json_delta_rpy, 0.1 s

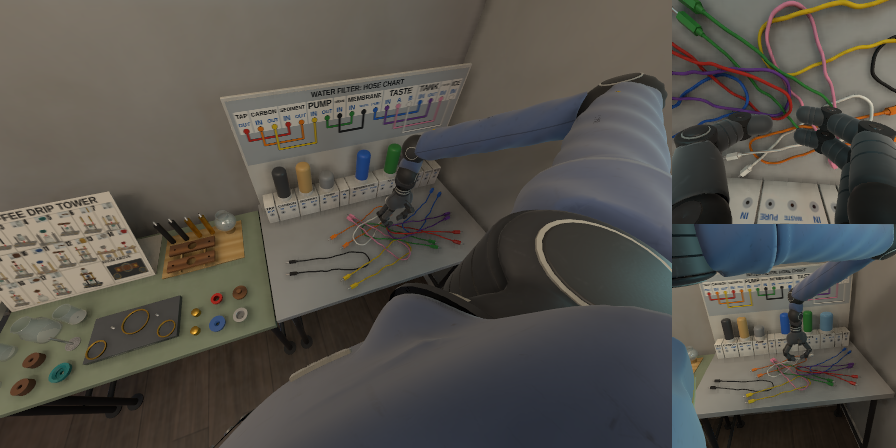R 511 -631 95, -1 0 -100, 24 97 0, 26, tips 0 -25 159, 15 23 160, -15 23 160. Base. Head -34 52. Camera 117 -53 903, 51 -35 -79, -57 -82 0

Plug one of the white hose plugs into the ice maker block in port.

{"arm": {"position": {"x": 1.6, "y": 4.9, "z": -14.1}, "rotation": {"roll": 0.1, "pitch": 0.1, "yaw": 0.5}}}
